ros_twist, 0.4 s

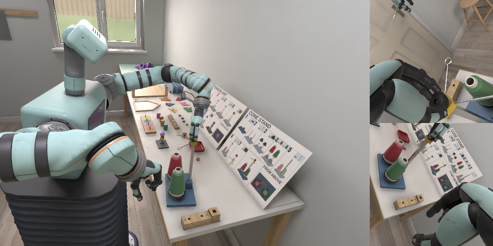R 331 -336 312, 0 0 -100, 69 72 0, 18, tips 13 18 104, 13 61 105, 5 37 62. L 470 -8 277, 0 0 -100, 15 99 0, 18, tips 12 -25 104, 20 -55 105, 4 -55 105. Base. Camera 377 -724 701, 7 89 -46, 100 -3 8

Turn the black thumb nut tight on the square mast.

right_twist: {linear: {x: 0.000, y: 0.000, z: 0.000}, angular: {x: 0.00, y: 0.00, z: 0.00}}
right_gripper: {position: 0.018}
right_thumb: {thumb_x: 0.000, thumb_y: 0.000, thumb_z: 0.000}
right_index: {index_x: 0.000, index_y: 0.000, index_z: 0.000}
right_middle: {middle_x: 0.000, middle_y: 0.000, middle_z: 0.000}
left_twist: {linear: {x: 0.001, y: 0.000, z: 0.000}, angular: {x: 0.00, y: 0.00, z: 0.00}}
left_gripper: {position: 0.026}
left_thumb: {thumb_x: -0.001, thumb_y: 0.043, thumb_z: 0.011}
left_index: {index_x: 0.003, index_y: -0.026, index_z: 0.005}
left_middle: {middle_x: 0.000, middle_y: -0.027, middle_z: 0.008}
cmd_vel: {linear: {x: 0.000, y: 0.000}, angular: {z: 0.000}}
